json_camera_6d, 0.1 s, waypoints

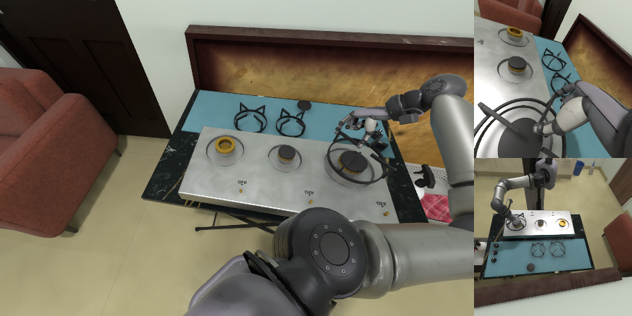R 327 -60 547, -19 76 62, -57 -60 56, 40, tips 12 4 105, 12 76 106, 5 38 53, -9 36 47. Base. Head -40 55. Camera 1295, 0 -57 -82
{"arm": {"position": [0.327, -0.060, 0.547], "rotation": [-0.798, 0.245, -0.551, -0.571, -0.601, 0.560], "gripper": 0.040, "thumb": [0.012, 0.004, 0.105], "index": [0.012, 0.076, 0.106], "middle": [0.005, 0.038, 0.053], "ring": [-0.009, 0.036, 0.047]}, "base": [0.000, 0.000, 0.000], "head": [-0.698, 0.960]}

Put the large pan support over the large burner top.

{"arm": {"position": [0.325, -0.053, 0.555], "rotation": [-0.803, 0.240, -0.546, -0.563, -0.605, 0.563], "gripper": 0.025, "thumb": [0.015, 0.037, 0.100], "index": [0.015, 0.042, 0.101], "middle": [0.005, 0.038, 0.052], "ring": [-0.009, 0.036, 0.047]}, "base": [0.000, 0.000, 0.000], "head": [-0.696, 0.960]}
